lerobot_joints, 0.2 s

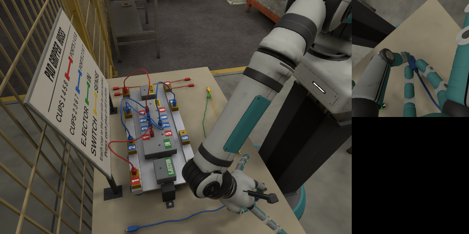R joints -31 64 78 23 77 21, 415 328 67, -69 3 -73, 73 -4 -69, 16, tips 0 -14 147, 111 -36 131, 12 12 147, -12 12 147, -113 -37 129. Torso joints 806. Base. Camera 696 521 668, -16 -67 -73, -97 22 1
{"j1.pos": -31.1, "j2.pos": 63.6, "j3.pos": 78.3, "j4.pos": 23.1, "j5.pos": 77.2, "j6.pos": 20.6, "grip.pos": 10, "thumb_x.pos": 0.0, "thumb_y.pos": -14.2, "thumb_z.pos": 146.7, "index_x.pos": 111.3, "index_y.pos": -36.0, "index_z.pos": 130.7, "middle_x.pos": 11.9, "middle_y.pos": 11.9, "middle_z.pos": 147.3, "ring_x.pos": -11.9, "ring_y.pos": 11.9, "ring_z.pos": 147.4, "little_x.pos": -113.2, "little_y.pos": -36.5, "little_z.pos": 128.7, "t1.pos": 806.2, "forward.pos": 0.0, "left.pos": 0.0, "turn_left.pos": 0.0}

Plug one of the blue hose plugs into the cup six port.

{"j1.pos": -31.4, "j2.pos": 61.2, "j3.pos": 79.9, "j4.pos": 22.7, "j5.pos": 76.9, "j6.pos": 22.0, "grip.pos": 1, "thumb_x.pos": 0.0, "thumb_y.pos": -14.3, "thumb_z.pos": 146.7, "index_x.pos": 112.9, "index_y.pos": -36.3, "index_z.pos": 128.9, "middle_x.pos": -1.5, "middle_y.pos": 10.8, "middle_z.pos": 142.5, "ring_x.pos": 2.6, "ring_y.pos": 9.9, "ring_z.pos": 142.4, "little_x.pos": -112.4, "little_y.pos": -36.4, "little_z.pos": 128.5, "t1.pos": 806.3, "forward.pos": 0.1, "left.pos": -0.1, "turn_left.pos": 0.0}
